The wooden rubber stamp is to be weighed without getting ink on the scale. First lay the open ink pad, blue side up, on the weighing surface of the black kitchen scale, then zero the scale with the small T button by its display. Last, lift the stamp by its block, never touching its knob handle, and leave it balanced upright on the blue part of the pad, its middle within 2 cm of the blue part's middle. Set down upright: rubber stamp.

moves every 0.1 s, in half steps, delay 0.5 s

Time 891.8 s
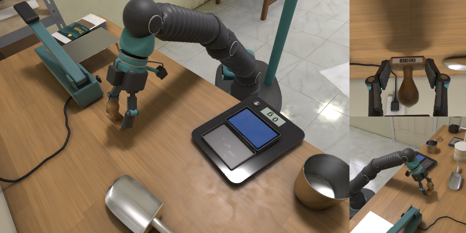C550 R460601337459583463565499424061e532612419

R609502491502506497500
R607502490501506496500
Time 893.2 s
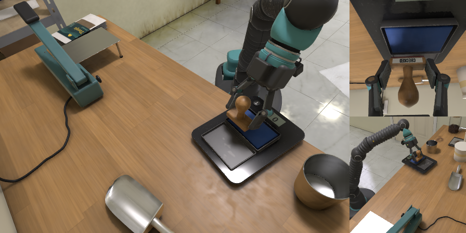C550 R533601330458587473553499415061e567597430

hold
R500502500
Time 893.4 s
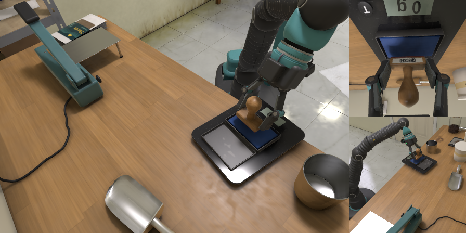C550 R537601330457587474553500415061e568597429

R500512500500502500500
R499522502
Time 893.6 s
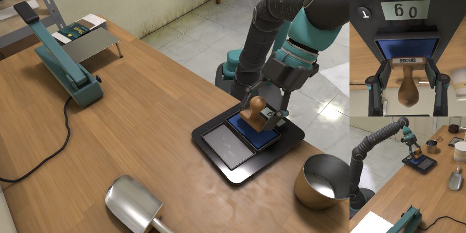C550 R537601330458587474553500415061e568597429

R500524503
R502518501
R502508501
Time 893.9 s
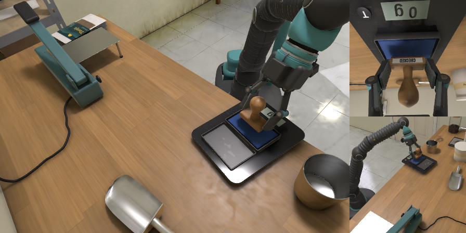C550 R537601330458587474553500415061e568597429

hold
hold
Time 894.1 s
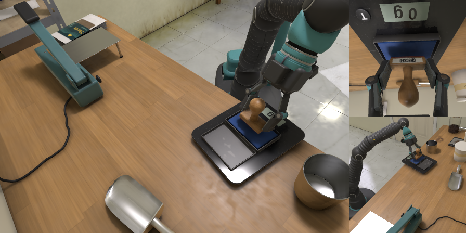C550 R537603330457587474552500415061e569597430

R498500499500500500535
hold
